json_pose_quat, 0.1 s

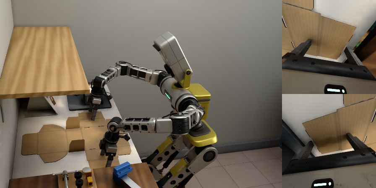R 521 -171 817, 21 4 -98, 2 100 5, 110. L 531 297 817, 21 -6 -98, 2 100 -5, 110. Base. Camera 784 1537 1779, -28 -86 -43, -96 28 7
{"right": {"position": [0.521, -0.171, 0.817], "rotation": [0.105, 0.015, 0.994, 0.024], "gripper": 0.110}, "left": {"position": [0.531, 0.297, 0.817], "rotation": [0.104, 0.007, 0.994, -0.028], "gripper": 0.110}, "base": [0.000, 0.000, 0.000]}

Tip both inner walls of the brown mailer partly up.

{"right": {"position": [0.521, -0.168, 0.815], "rotation": [0.105, 0.015, 0.994, 0.025]}, "left": {"position": [0.531, 0.293, 0.815], "rotation": [0.104, 0.008, 0.994, -0.029]}}
